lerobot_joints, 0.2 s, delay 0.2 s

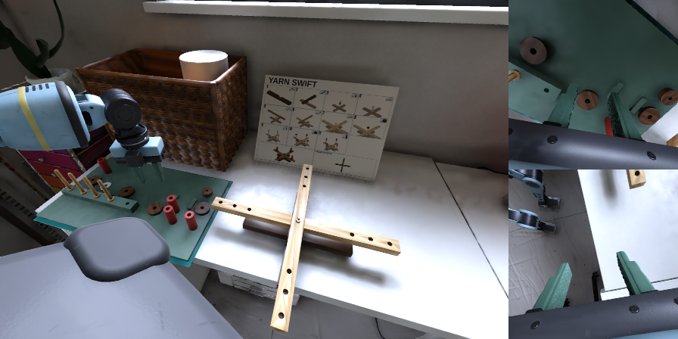R joints 112 44 -67 90 102 -97 -65, 540 -210 180, -14 33 -93, 92 39 0, 62. L joints 105 100 -81 111 90 -81 55, 356 554 92, 0 0 -100, 69 -73 0, 42. Torso joints 334. Base. Head 39 41. Camera 203 53 508, 58 48 -66, 64 -77 0
{"right_j1.pos": 111.6, "right_j2.pos": 43.8, "right_j3.pos": -67.0, "right_j4.pos": 90.2, "right_j5.pos": 101.8, "right_j6.pos": -97.3, "right_j7.pos": -65.1, "right_grip.pos": 57, "left_j1.pos": 104.6, "left_j2.pos": 100.0, "left_j3.pos": -80.7, "left_j4.pos": 111.1, "left_j5.pos": 89.9, "left_j6.pos": -81.4, "left_j7.pos": 54.9, "left_grip.pos": 38, "t1.pos": 334.4, "forward.pos": 0.0, "left.pos": 0.0, "turn_left.pos": 0.0, "pan.pos": 39.4, "tilt.pos": 41.4}

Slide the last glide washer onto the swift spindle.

{"right_j1.pos": 111.3, "right_j2.pos": 43.8, "right_j3.pos": -67.2, "right_j4.pos": 90.2, "right_j5.pos": 101.7, "right_j6.pos": -97.2, "right_j7.pos": -65.2, "right_grip.pos": 57, "left_j1.pos": 107.6, "left_j2.pos": 105.9, "left_j3.pos": -88.2, "left_j4.pos": 99.3, "left_j5.pos": 91.8, "left_j6.pos": -77.3, "left_j7.pos": 41.6, "left_grip.pos": 38, "t1.pos": 336.6, "forward.pos": -0.1, "left.pos": 0.2, "turn_left.pos": 0.0, "pan.pos": 39.4, "tilt.pos": 41.4}
